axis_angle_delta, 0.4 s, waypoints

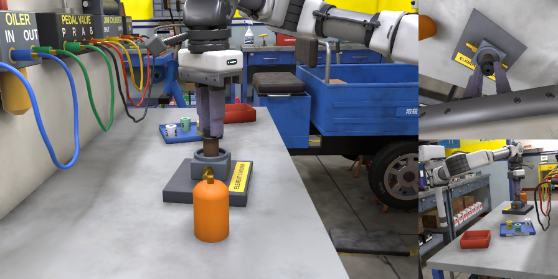R 668 73 104, -1 -1 -100, 61 -79 0, 21. Camera 643 676 266, 4 -96 -29, -100 -4 -2

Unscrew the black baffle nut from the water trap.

position: 0.0 0.1 0.0; rotation: 0.02 0.00 1.00 52.7; gripper: 0.9
